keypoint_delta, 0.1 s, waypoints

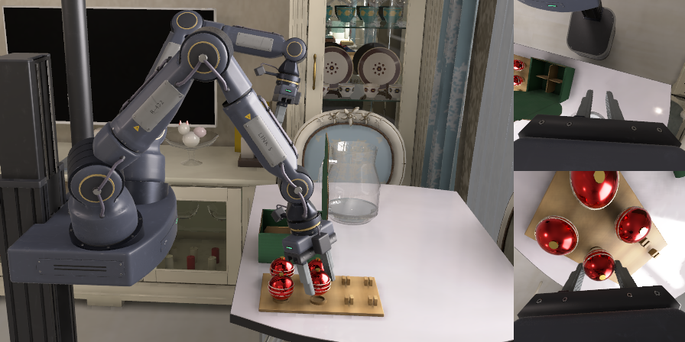R 139 607 1203, 26 97 -2, 72 -18 67, 54. L 60 401 1760, -22 95 -21, -12 18 98, 24. Base. Camera 1413, 0 29 96, 100 -1 0

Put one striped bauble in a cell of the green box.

R494440504501499506495501498 L500500500 B500499501
